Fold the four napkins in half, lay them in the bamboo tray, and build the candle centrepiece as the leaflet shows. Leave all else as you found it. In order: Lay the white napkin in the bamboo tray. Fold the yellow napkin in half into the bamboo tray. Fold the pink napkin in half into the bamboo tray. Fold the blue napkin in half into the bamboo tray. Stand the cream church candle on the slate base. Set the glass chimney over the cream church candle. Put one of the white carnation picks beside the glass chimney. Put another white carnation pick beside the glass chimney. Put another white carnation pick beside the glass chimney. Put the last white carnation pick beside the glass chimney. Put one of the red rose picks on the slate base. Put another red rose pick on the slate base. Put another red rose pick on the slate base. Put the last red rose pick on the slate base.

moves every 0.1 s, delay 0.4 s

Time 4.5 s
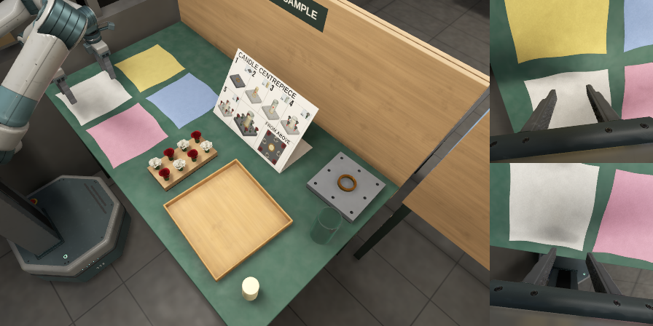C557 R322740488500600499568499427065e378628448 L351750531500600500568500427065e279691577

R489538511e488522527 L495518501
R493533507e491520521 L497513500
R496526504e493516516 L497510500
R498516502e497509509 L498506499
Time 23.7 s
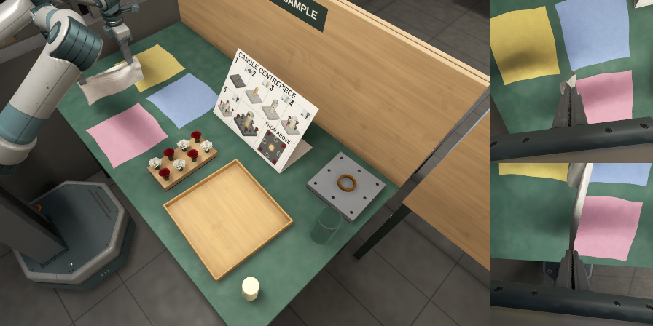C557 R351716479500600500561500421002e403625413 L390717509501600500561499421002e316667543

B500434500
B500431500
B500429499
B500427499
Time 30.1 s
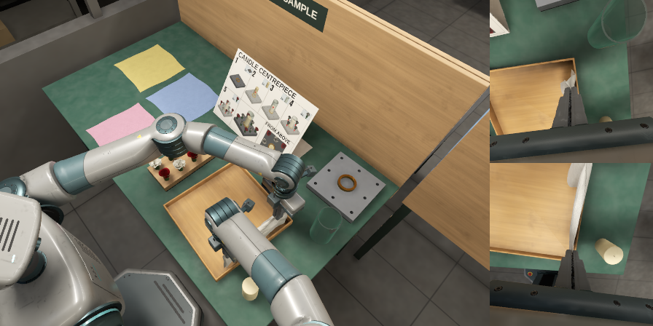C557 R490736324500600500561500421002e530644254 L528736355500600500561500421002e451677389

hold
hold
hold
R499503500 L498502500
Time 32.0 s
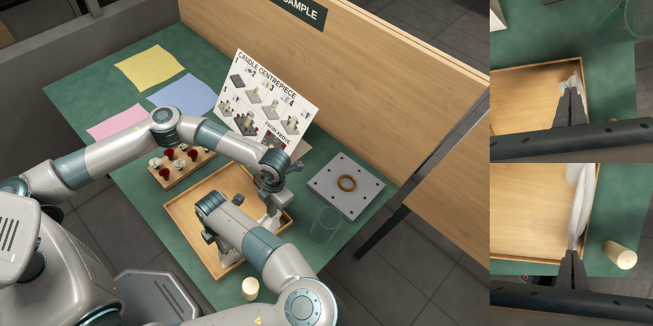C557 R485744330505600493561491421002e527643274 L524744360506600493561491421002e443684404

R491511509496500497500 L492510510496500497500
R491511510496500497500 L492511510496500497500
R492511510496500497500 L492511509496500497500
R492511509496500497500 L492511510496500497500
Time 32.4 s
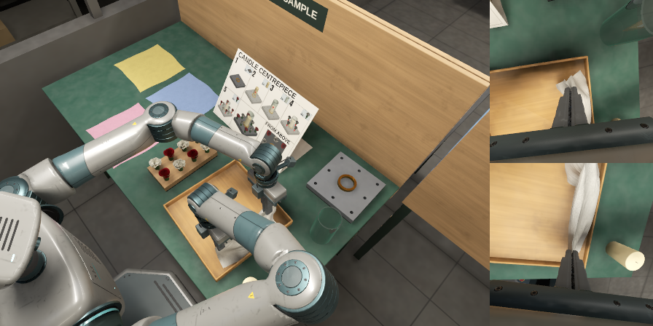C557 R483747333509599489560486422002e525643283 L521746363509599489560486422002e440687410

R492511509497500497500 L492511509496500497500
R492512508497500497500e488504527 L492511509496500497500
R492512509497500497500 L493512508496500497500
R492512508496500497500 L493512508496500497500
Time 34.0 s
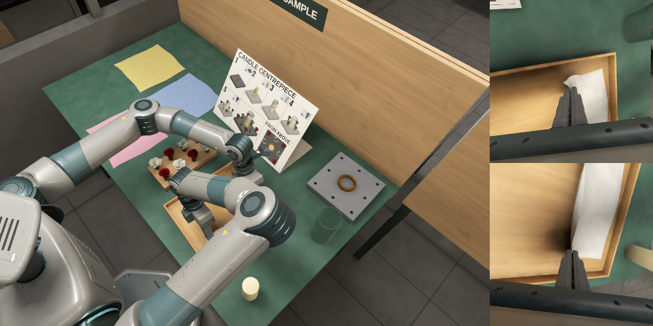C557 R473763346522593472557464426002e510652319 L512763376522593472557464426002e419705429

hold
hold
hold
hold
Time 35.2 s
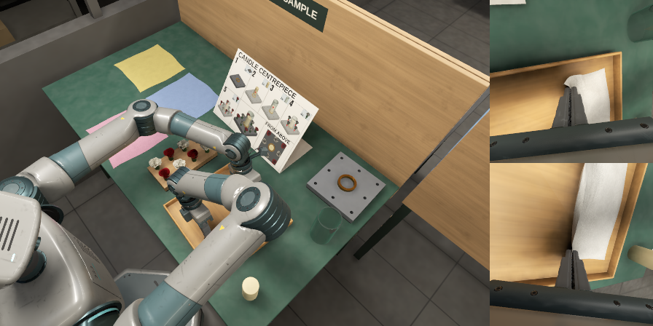C557 R472765347523593471557463426005e509654321 L511765377522593470556463426002e418706430

R498496501 L498496501
hold
hold
hold
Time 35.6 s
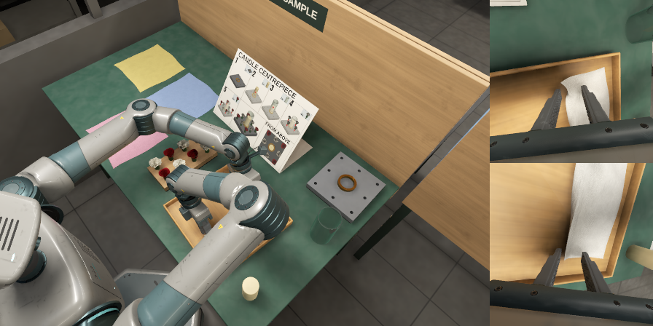C557 R472763347523593470556462427044e509653321 L511763377523593470557462427044e417706431

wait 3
R500501499
hold
hold
R498494500501500501500e499493497 L499494500501500501500
R497487502502500501503 L497486502502500502503
R495476505504500502500 L495475505503500503500
R493468507505500503503 L493468508505500504505
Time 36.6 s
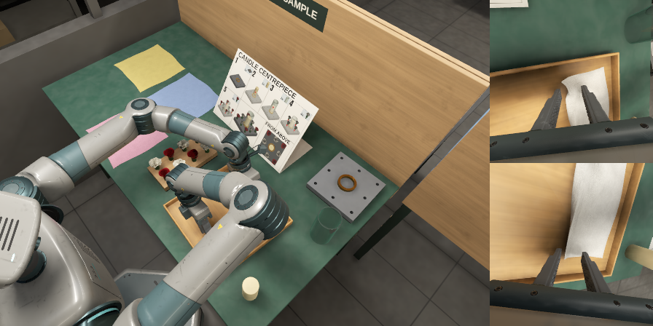C557 R472762348523592470557462427044e508653321 L511763377524592470556462427044e417705431

R489459512508500506500 L489460513508500506500
R486454517511500508503e507476472 L486453517511500508503
R482451522513500510500e508477469 L481449522513500510500
R479451525514500511500e507480471 L479450525514500511500
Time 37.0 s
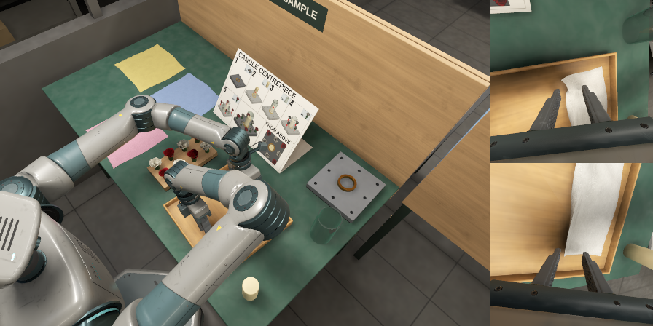C557 R470756349521594473557466426050e508648318 L509756379521594473558466426050e418700431

R479456526513500511500e506486476 L478456526513500511500
R480463524512500510503 L480463524512500510503
R484473520509500507500 L484472519510500508500
R487480515507500505500 L488479514507500506500
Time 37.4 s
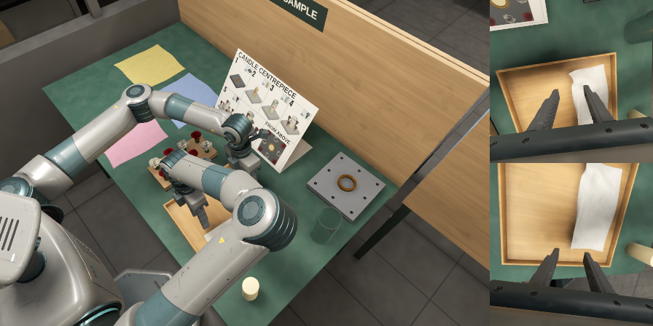C557 R465740356511598486560482422053e511640309 L504740386511598486560482422053e420685430

R492489509504500503500 L492488509
L495495504502500502500
hold
hold
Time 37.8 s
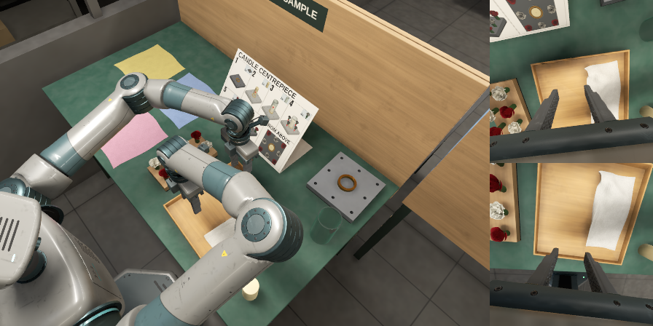C557 R460729363502600497561497421056e512637304 L499729393502600498561497421056e420676428

hold
hold
B500504500
L500500500 B501509500
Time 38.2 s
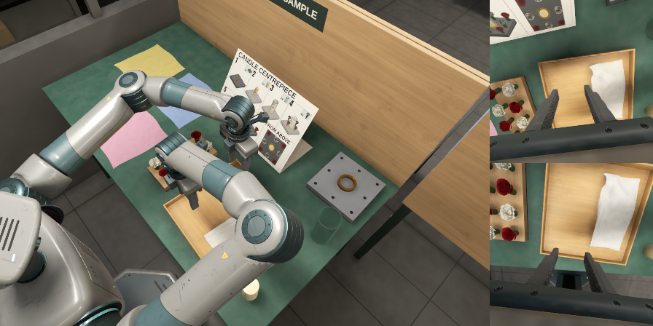C557 R459727365500600500561500421056e512637303 L497727395499600500562500421056e420673427

B502516500
R498500501 B502523500
B502530500
B503536499
B504542499
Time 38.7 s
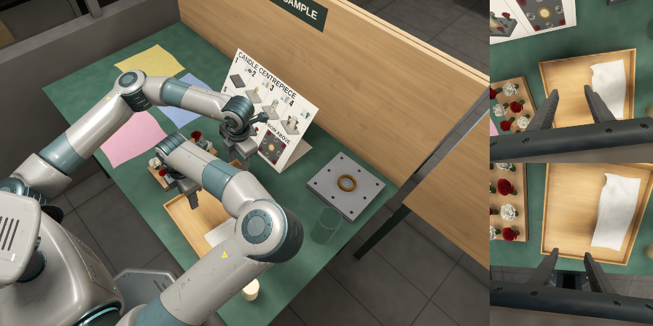C557 R457727366500600500561500421056e510637306 L496727396499600500561501421056e418673430

B504548500
B504553500
B505557500
B505561499
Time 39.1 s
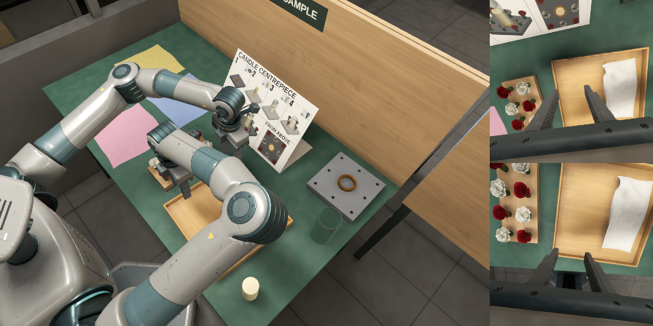C557 R451727375500600500561500421056e504637314 L490727405499600500561501421056e413673438

B505565499
B506568499
B506571500
B506573500
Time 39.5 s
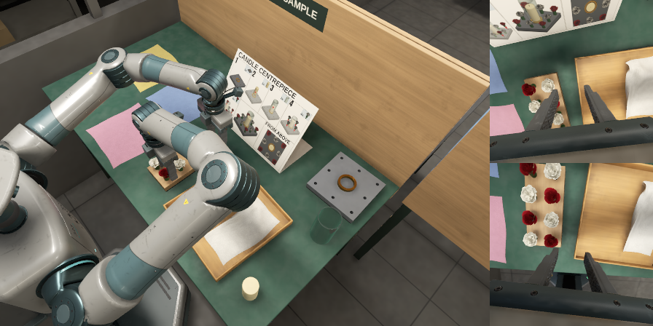C557 R436727395500600500561500421056e487637337 L475727425499600500561501421056e396673461

B506575499
B506575499
B506575500
B506574500
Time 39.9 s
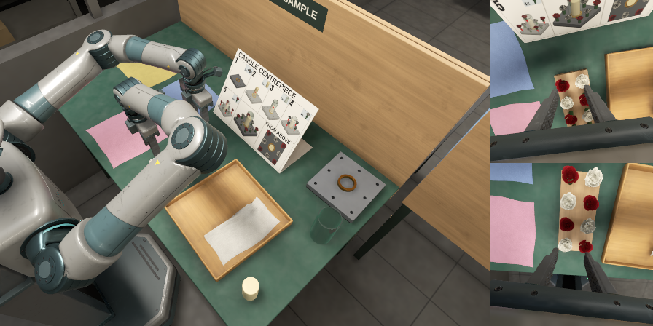C557 R419727419500600500561500421056e469637360 L458727449499600500561501421056e378673485

B507573499
B506571499
B506569500
B505566500
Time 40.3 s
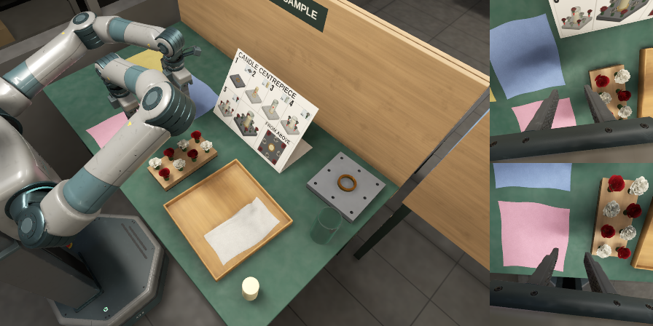C557 R400727444500600500561500421056e450637386 L439727474499600500561500421056e360673510

B505562500
B505558499
B505553499
B504548499
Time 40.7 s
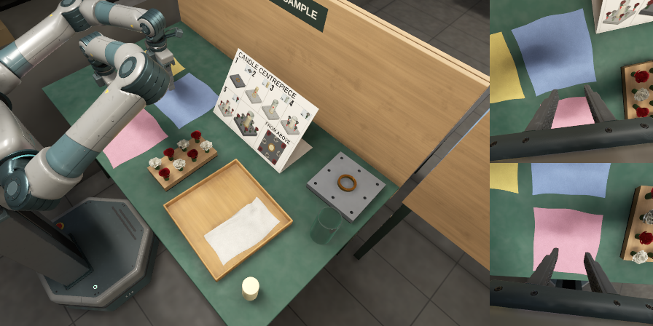C557 R382727468500600500561500421056e433637409 L421727498499600500561500421056e342673534

B503543500
B503537500
B503531500
B502524500
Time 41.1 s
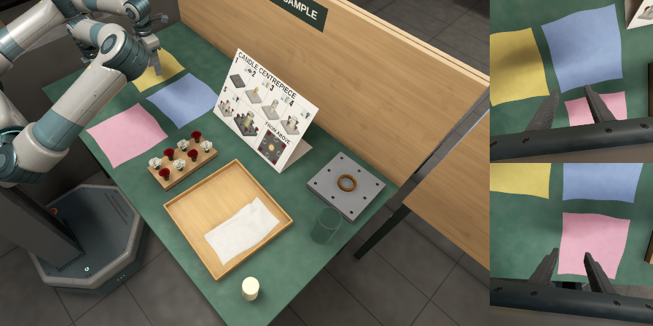C557 R368727488500600500561500420056e419637428 L407727517500600500561500421056e329673552

B501518500
B501511500
hold
hold
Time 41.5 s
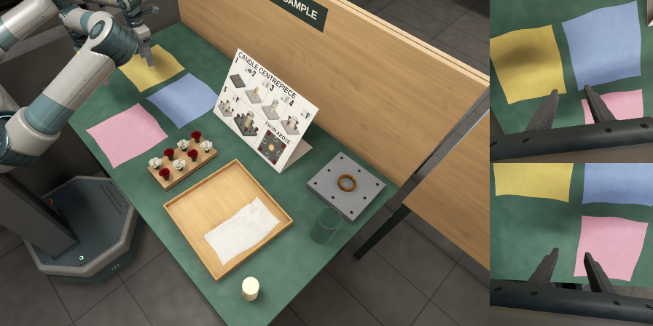C557 R359727500500600500561500420056e411637439 L398727529500600500561500421056e321673563

hold
hold
hold
hold
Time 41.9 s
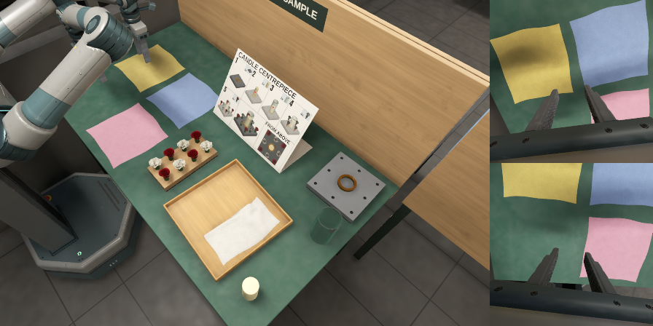C557 R357727503500600500560500420056e410637441 L396727533500600500561500421056e319673566

hold
R500501500 L500500500
R502501507 L502501507
R506502515 L505502516
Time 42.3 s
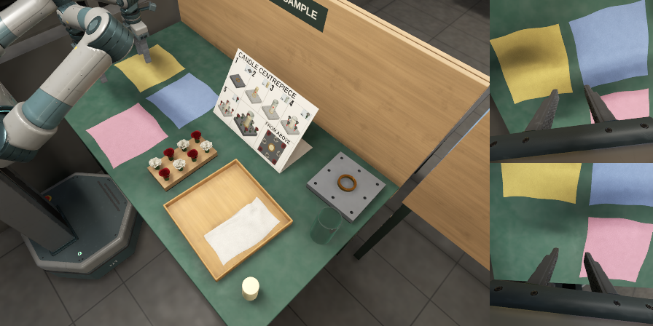C557 R357727503500600500560500420056e410637441 L396727532499600500561500421056e320673565

R510503526500499500500 L508504528500499500500
R513506536 L511506537
R516510545e494517526 L514510547
R518515551500499500500e491521531 L515514553500499500500
R518519552501498500500 L515519554500498499500
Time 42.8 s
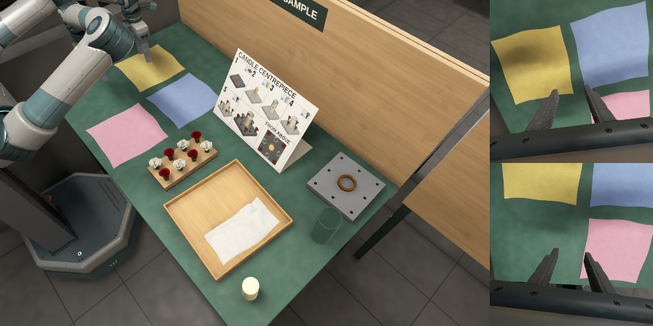C557 R358727505500600500560500420056e410638443 L397727535499600500561500421056e319674566

R516523551 L513523553501498499500
R513526546501498499500 L510527548
R510529542 L508529544501499499500
R506531537501498499500 L505531539501498499500
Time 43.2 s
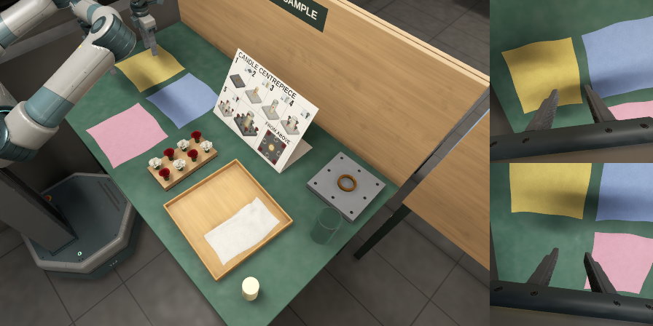C557 R364731521500600499562500421056e407645453 L402730551499600499562500421056e320677566

R503533533 L502533534
R499535529 L498536529
R497537524e487525523 L496538525501499500500
R495538519 L495539519
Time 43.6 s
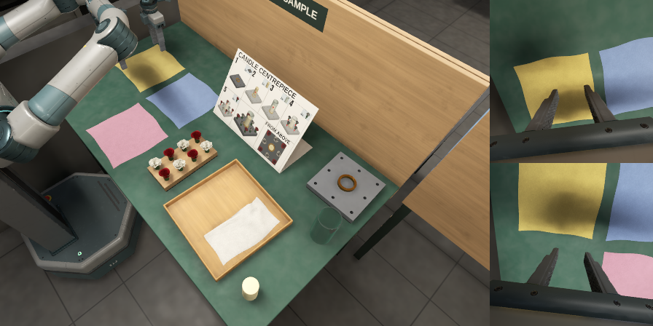C557 R368740537500600499563499422056e403655463 L406739568500600499563500422056e322682565

R495537514 L495537515
R495531509501499500500 L495532509
R497525506 L496524506
R497515503 L497515502
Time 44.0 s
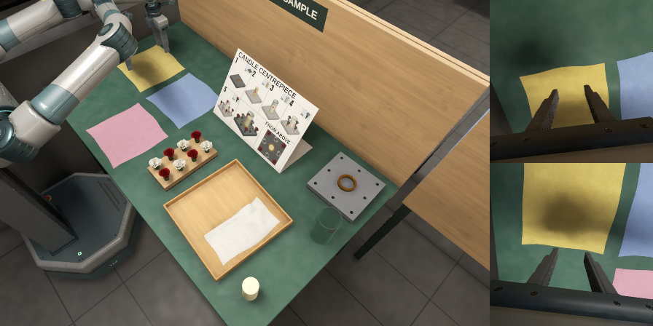C557 R368751546500600499564499423056e399664472 L406751578500600500564500423056e321689566

hold
hold
hold
L500500499
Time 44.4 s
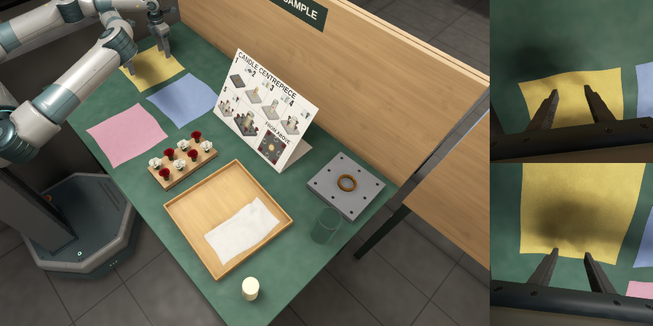C557 R367762550500600500565500424056e397671475 L404762582500600500565500424056e320694567

hold
R500503499 L500503500
R501507500 L501507501
R502511501 L502511502
R503514502500501499500 L503513502
R503512502 L502511502
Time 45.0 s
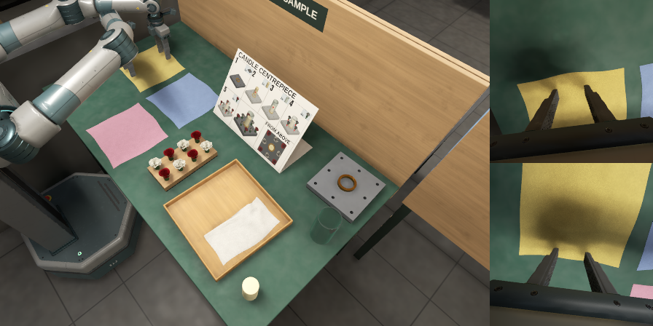C557 R367763550500600500565500424056e397671475 L404763582500600500565500424056e320694567

L501507501
hold
hold
hold
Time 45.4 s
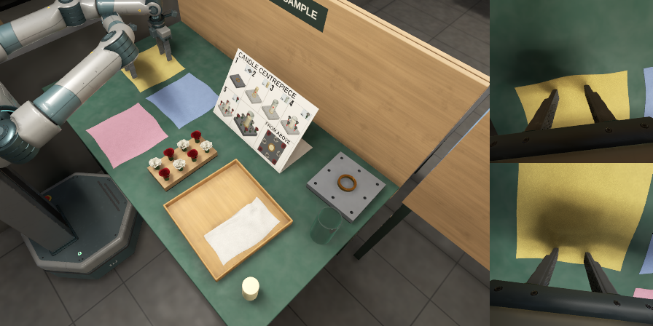C557 R368767551500600500564500423056e397674476 L405767583500600500565500424056e322696566

hold
hold
R500500499 L500500498
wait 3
R500502499 L500502499
R500503499 L499503499
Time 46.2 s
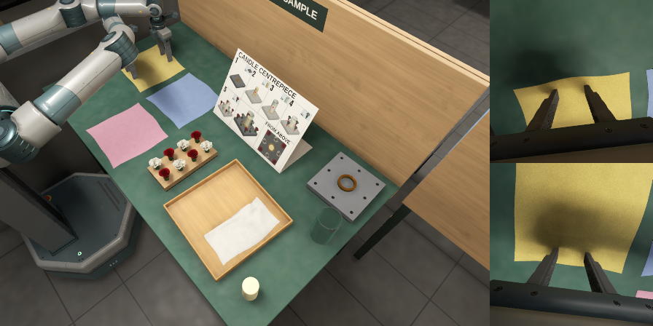C557 R368767551501600500564500423056e397674476 L405767583500600500565500424056e322697565

R500504499 L499504499
R500504499 L499505499
R500505499
R500504499500500500492 L499504499500500500493
hold
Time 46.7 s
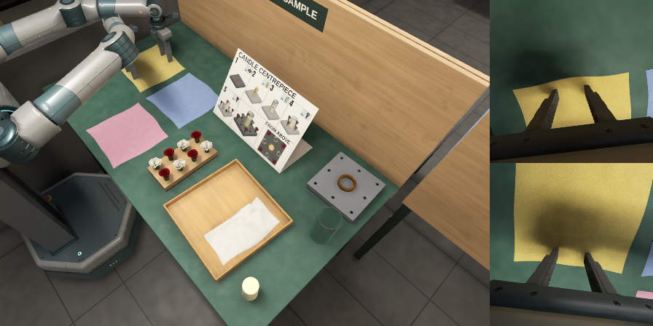C557 R368768551501600500564500423056e397674476 L406768583500600500565500424056e322697565

R500504499
L499505499499500500497
hold
L499504499
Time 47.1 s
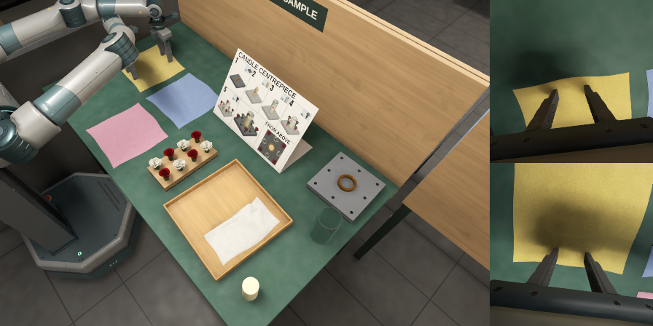C557 R368768551500600500564500423050e397675476 L406768583500600501565500424055e322697565

R500503499500500500493 L500504499499500500493
hold
R500504499500500500494 L500504498499500500497
hold
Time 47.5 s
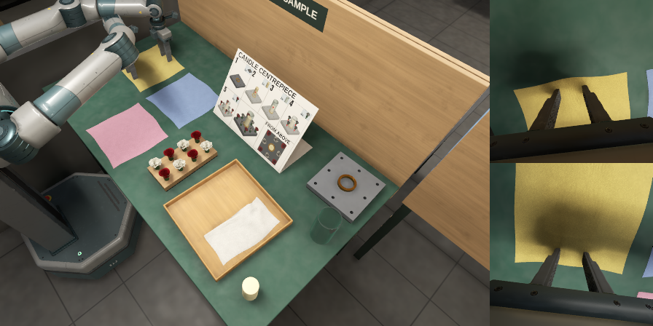C557 R368768551500600500564500423049e397675476 L405768583500600500565500424047e322697565

hold
R500503499
R500503499500500500493 L500504498500501500493
hold
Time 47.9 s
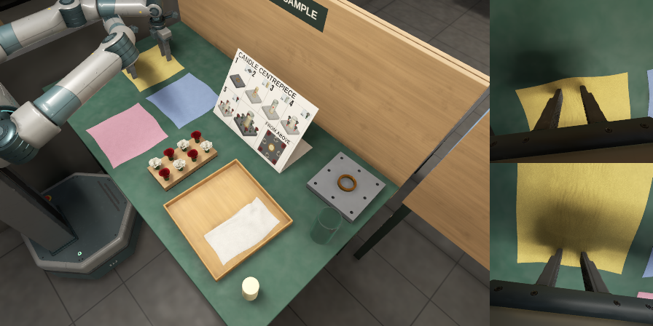C557 R368768551500600500564500423039e397675476 L405768583500600500565500424038e322697565

hold
R500504499 L500504498499500500500
R500504499500500500493 L500504498499500500493
hold
R500503499500500500497 L500504498500500500497
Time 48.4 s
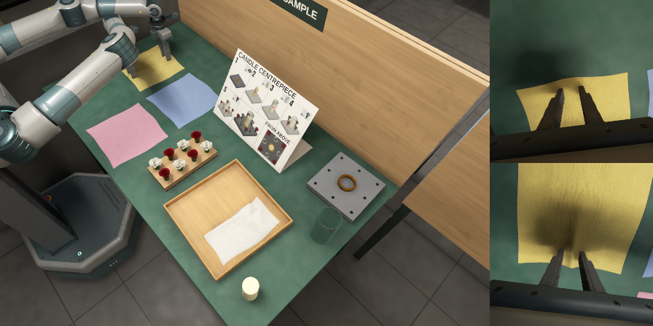C557 R368768551500600500564500423033e397675476 L405768583500600501564501423032e322697565

hold
hold
R499504499 L500505499499500500500
R499504499500500499493 L500504499499500500493
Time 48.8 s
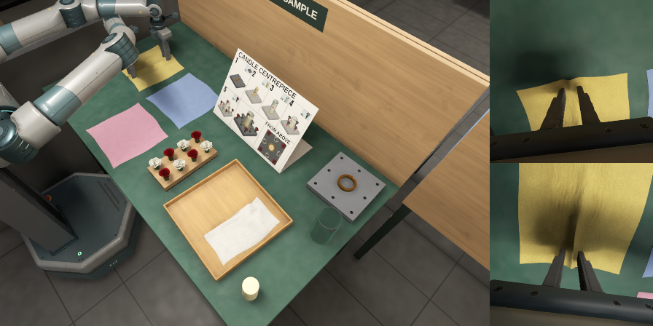C557 R368768551500600500564500423026e397675476 L405768583500600500564500424025e322697565

hold
R500503499500500500497 L500504498
hold
R500504498500500500494 L500505498500500500493
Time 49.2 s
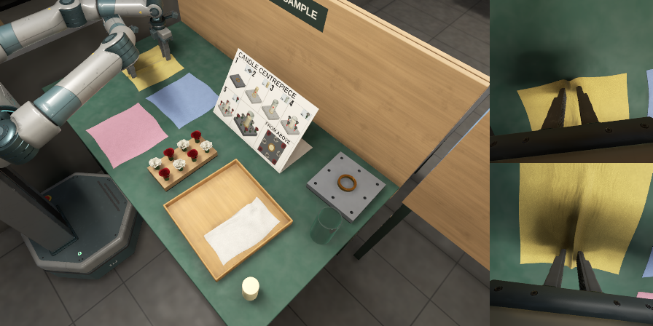C557 R368768551500600500564500423018e397675476 L405768583500600500565500424017e322697565

hold
R499504499500499500497 L500504498499500500496
hold
R499504499500500500497 L500504498499500500497
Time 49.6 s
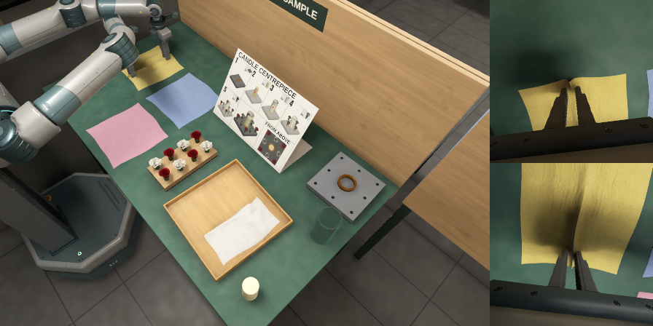C557 R368768551500600500564500423009e397675476 L405768583500600500565500424012e322697565

hold
L500504498500500500497
R499503499 L500504499500500500497
L500504499500500500497
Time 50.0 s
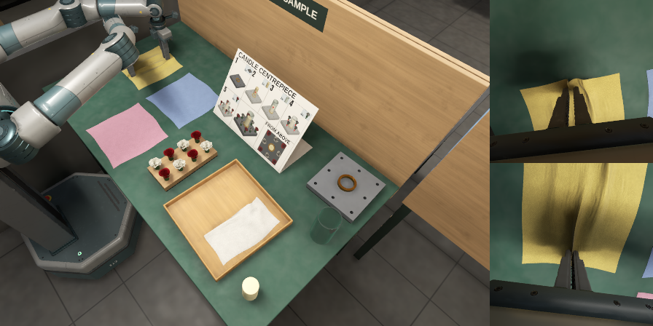C557 R368768551500600500564500423002e398675476 L405768583500600500565500424009e322697565

R499504499
hold
hold
R499500499 L500501499
R499496499 L499497499
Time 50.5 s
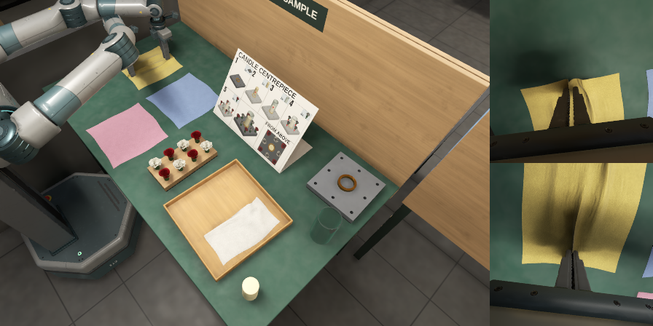C557 R368768551500600501564500423002e397675476 L406768583500600500565500424008e323697565

R499490499499499500500 L499490499500500500497
R499483499 L499484500500500499500
R499479499 L499481499500500499497
R499479499 L499480499
R499482499 L499483499
R499487499 L500487500
R499492499 L500492500
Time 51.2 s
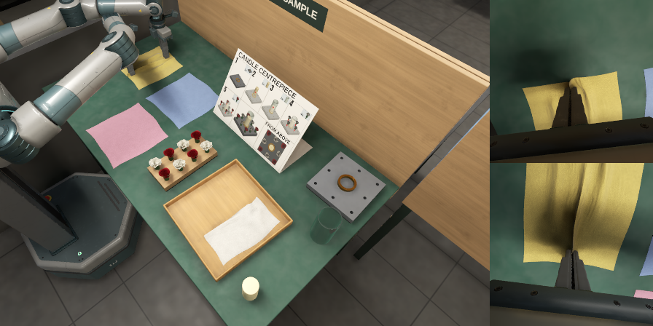C557 R368765551500600500565500424002e397672475 L405764583500600500565500424002e322694566

hold
L499499499
hold
hold
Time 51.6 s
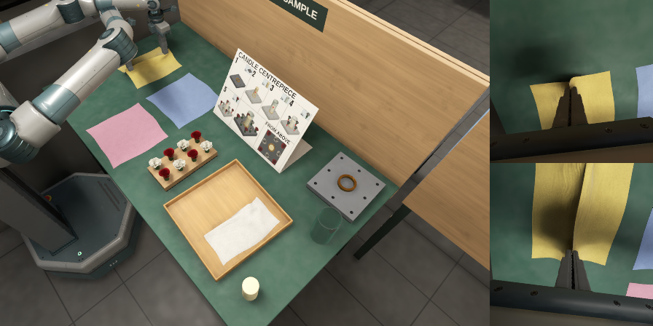C557 R368759551500600500565500424002e397669475 L405759583500600500565500424002e322692566

hold
R500497499 L500496499
R500492499 L500492499
R499486499500500501500 L500486499
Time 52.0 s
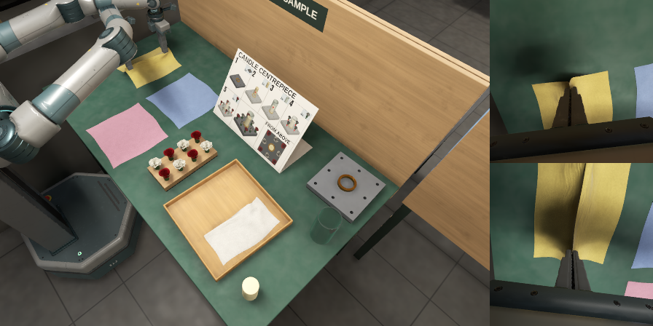C557 R368758551500600500565499424002e397669475 L405758583500600500565500424002e321692566

R499481499 L499481499
R499476499 L499475499
R499472499 L499471499
R499470498 L499469498
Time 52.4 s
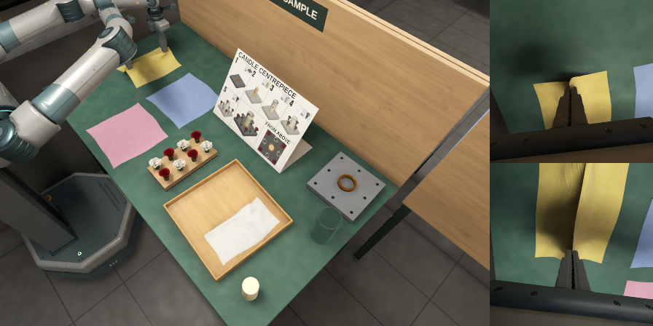C557 R368756551500600500565500424002e397668474 L405756583500600500565500424002e321690566

R499471498 L499471498
R498474497 L499473498
R498476498e496485497 L498476498
R498479497500501500500 L498478497500501501500
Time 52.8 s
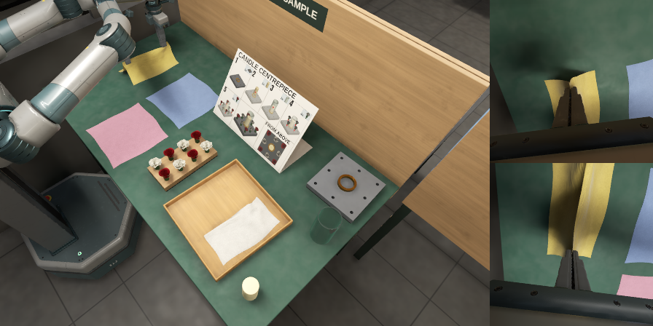C557 R368748551500600500565500424002e397665473 L405748583501600500565500424002e321687566

R498480495 L498480495
R497481493 L498481492
R497482491 L497482490
R496482488 L497482488
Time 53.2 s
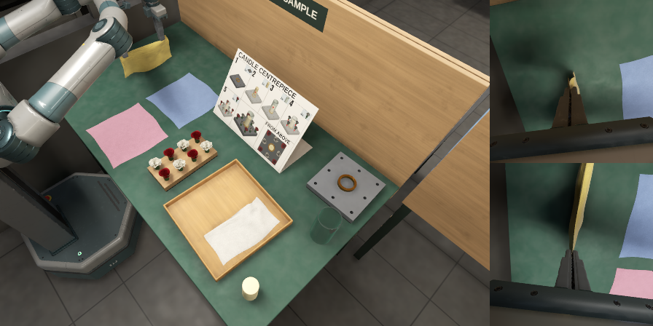C557 R367739551500600500565500424002e396660472 L405739582500600500565500424002e322682565

R495482486500501500500 L496482486500501499500
R495483483 L495483483
R495483481 L495483481
R494484479 L494483479500501500500
